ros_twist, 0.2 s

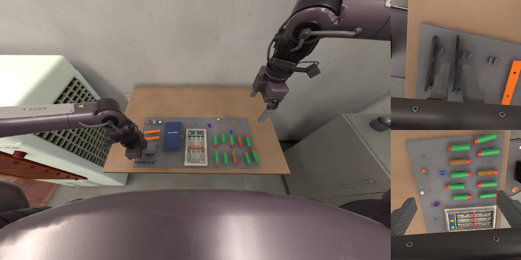R 444 -223 268, 0 0 -100, -100 0 0, 110. L 355 247 39, 0 0 -100, 99 11 0, 16. Base. Head 0 58. Camera 124 0 620, 53 0 -85, 0 -100 0

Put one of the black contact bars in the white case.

right_twist: {linear: {x: 0.000, y: 0.000, z: 0.000}, angular: {x: 0.00, y: 0.00, z: 0.00}}
right_gripper: {position: 0.110}
left_twist: {linear: {x: 0.000, y: 0.000, z: -0.036}, angular: {x: 0.00, y: 0.00, z: 0.03}}
left_gripper: {position: 0.016}
cmd_vel: {linear: {x: 0.000, y: 0.000}, angular: {z: 0.00}}
head: {pan: 0.00, tilt: 0.00}
